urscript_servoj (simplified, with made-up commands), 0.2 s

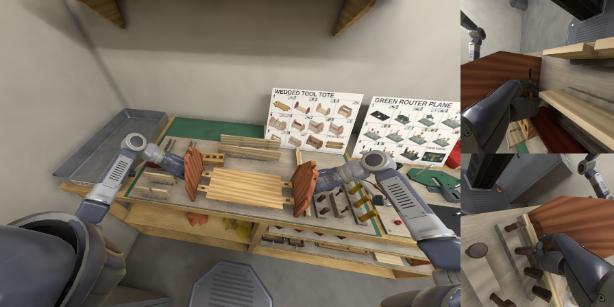R joints 67 59 -81 80 93 -84 -111, 473 -279 45, 35 4 -94, -38 92 -11, 0, tips 33 78 94, 29 110 121, 5 40 64, -10 37 59, -22 38 54. L joints 70 48 -70 82 87 -88 -129, 479 273 48, 54 -18 -82, 49 86 12, 0, tips 33 -78 94, 29 -110 121, 5 -40 64, -9 -37 59, -22 -37 55. Torso joints 626. Base. Head 9 49. Camera 111 12 624, 65 10 -75, 15 -99 0
right: servoj([1.1658, 1.0381, -1.4075, 1.3989, 1.6238, -1.4613, -1.9452])
right: rq_move(255)
right: set_thumb([0.033, 0.078, 0.094])
right: set_index([0.029, 0.110, 0.121])
right: set_middle([0.005, 0.040, 0.064])
right: set_ring([-0.010, 0.037, 0.059])
right: set_little([-0.022, 0.038, 0.054])
left: servoj([1.2196, 0.8376, -1.2272, 1.4386, 1.5146, -1.5405, -2.2516])
left: rq_move(255)
left: set_thumb([0.033, -0.078, 0.094])
left: set_index([0.029, -0.110, 0.121])
left: set_middle([0.005, -0.040, 0.064])
left: set_ring([-0.009, -0.037, 0.059])
left: set_little([-0.022, -0.037, 0.055])
set_torso([0.626])
set_base([0.000, 0.000, 0.0000])
set_head([0.1513, 0.8496])

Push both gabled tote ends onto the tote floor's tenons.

right: servoj([1.1654, 1.0371, -1.4076, 1.3975, 1.6230, -1.4610, -1.9469])
right: set_thumb([0.032, 0.079, 0.095])
right: set_index([0.029, 0.110, 0.122])
right: set_ring([-0.010, 0.038, 0.058])
right: set_little([-0.021, 0.038, 0.054])
left: servoj([1.2188, 0.8375, -1.2276, 1.4359, 1.5132, -1.5395, -2.2533])
left: set_ring([-0.009, -0.037, 0.058])
left: set_little([-0.021, -0.037, 0.055])
set_base([0.000, 0.000, 0.0002])
